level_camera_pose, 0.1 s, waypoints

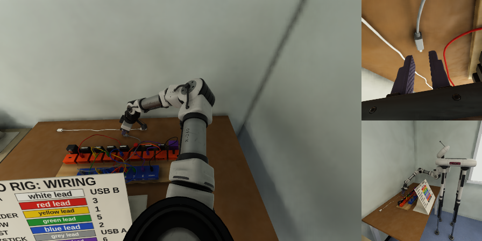R -330 630 519, -51 86 4, -10 -1 -100, 23. Base. Camera 1482, 0 72 69, 100 0 0
R418657380449586504490499400023 B500500500

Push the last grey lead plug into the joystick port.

R418660380442581506490500400023
